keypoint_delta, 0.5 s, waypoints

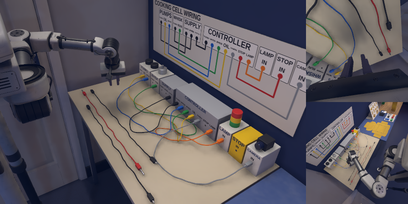R -192 595 1060, -6 94 34, -98 0 -18, 24. Base. Camera 715, 0 56 83, 100 0 0

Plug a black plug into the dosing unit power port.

R409520571467500505478500476 B500500500
